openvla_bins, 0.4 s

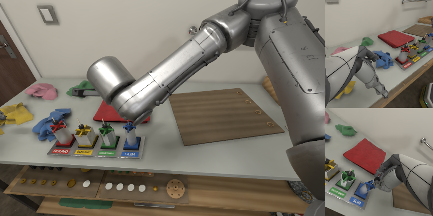R -126 20 528, -5 74 67, 5 -67 74, 9, tips 17 38 134, 26 63 135, 6 63 135, -12 47 60. L -623 70 521, 48 76 45, -30 62 -73, 104, tips 9 10 133, 25 -112 135, 7 -113 135, -11 -113 131. Base. Head -15 40. Camera 537, 0 -77 -64

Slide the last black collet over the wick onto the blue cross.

127 129 128 128 128 128 0 128 128 128 128 128 128 128 128 128 128 128 128 128 128 128 128 128 128 255 128 128 128 128 128 128 128 128 128 128 128 128 128 128 128 128 128
